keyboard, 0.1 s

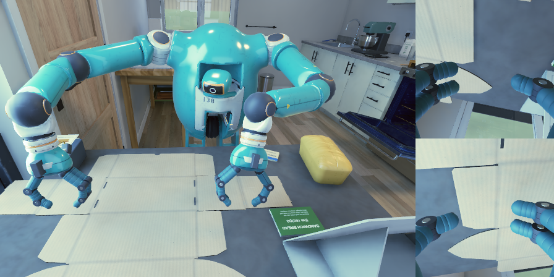R -332 420 383, 12 98 -17, 99 -11 9, 56, tips 0 -37 134, 12 36 135, -12 36 135. L 95 408 389, -13 92 -37, 98 17 9, 55, tips 0 37 134, 12 -36 136, -12 -36 136. Base. Camera 498, 2 50 86, 100 -4 0

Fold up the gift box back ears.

R> a2 f1 s2 x1 L> a2 f2 w2 i1 e1
